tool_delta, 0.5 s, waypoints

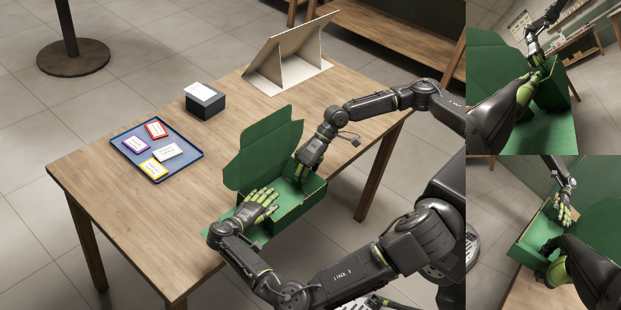R 302 1070 1037, -1 100 1, -74 0 -67, 35, tips 15 24 124, 24 73 126, 7 75 126, -10 41 63, -21 39 58. L 145 1113 870, 39 85 36, -45 51 -73, 28, tips 50 -105 75, 27 -143 97, 4 -153 102, -17 -145 97, -40 -123 85. Base. Camera 1921, 3 69 72, 100 -5 0

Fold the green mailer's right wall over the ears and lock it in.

R499500501500499500493t500501500i499493499m499493499r500499503l501500501 L501507511499501499501t501502501i501500500m500500500l500501502 B500500500
